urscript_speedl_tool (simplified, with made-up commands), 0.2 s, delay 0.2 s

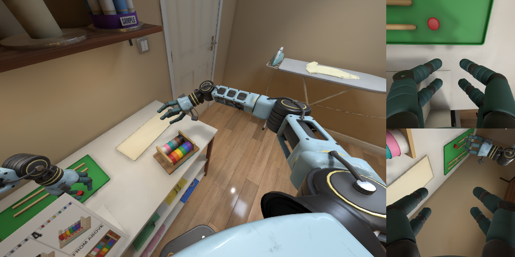R -122 402 444, -86 45 -26, -28 -82 -50, 67, tips 18 -42 131, 19 42 132, -19 41 131, -19 -41 131. L -456 561 171, 5 100 1, 59 -4 81, 25, tips 19 21 131, 19 -21 131, -19 -21 131, -19 21 131. Base. Camera 1451, 0 74 68, 100 0 0

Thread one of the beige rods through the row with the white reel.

right: speedl(in_tool([0.000, 0.000, 0.000, 0.00, 0.00, 0.00]), a=5)
right: rq_move(103)
right: set_thumb([0.000, 0.000, 0.000])
right: set_index([0.000, 0.000, 0.000])
right: set_middle([0.000, 0.000, 0.000])
right: set_ring([0.000, 0.000, 0.000])
left: speedl(in_tool([0.186, -0.156, 0.035, 0.01, 0.04, -1.53]), a=5)
left: rq_move(195)
left: set_thumb([0.000, 0.000, 0.000])
left: set_index([0.000, 0.000, 0.000])
left: set_middle([0.000, 0.000, 0.000])
left: set_ring([0.000, 0.000, 0.000])
set_base([0.000, 0.000, 0.00])
